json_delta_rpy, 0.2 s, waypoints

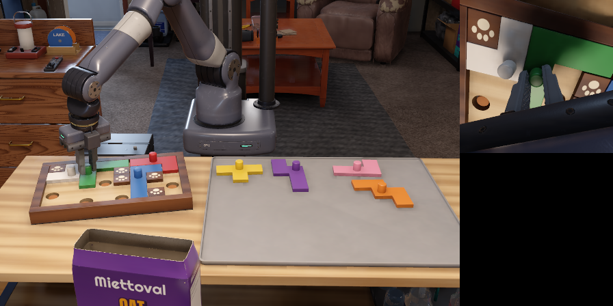R 488 -303 911, -10 -9 -99, -68 74 0, 19. Base. Camera 1693 95 1548, -90 -3 -44, -3 100 -1

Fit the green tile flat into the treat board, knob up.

{"arm": {"position": {"x": -0.2, "y": -0.1, "z": -0.4}, "rotation": {"roll": 0.0, "pitch": -0.5, "yaw": -0.5}, "grip": 0.31}, "base": {"forward": 0.0, "left": 0.1, "turn_left": 0.0}}
